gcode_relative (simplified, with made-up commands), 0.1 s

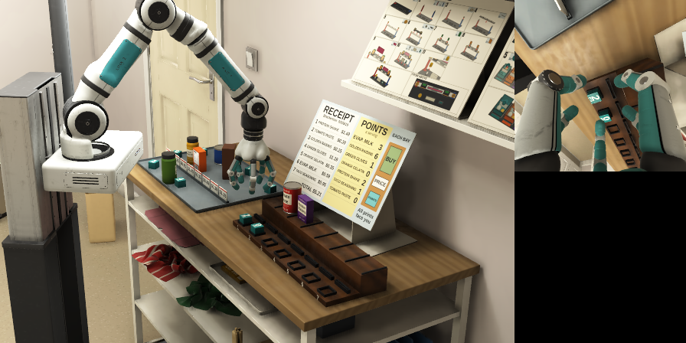R 503 192 128, -4 -1 -100, 72 -69 -3, 75, tips 0 -46 147, 44 -14 147, 27 37 146, -27 37 146, -43 -14 146. Base. Camera 746 -1948 1003, -10 93 -36, 99 10 0

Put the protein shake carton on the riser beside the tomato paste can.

G91 G1 X-8.5 Y26.9 Z3.7 A-0.2 B0.4 C3.3 S75.4
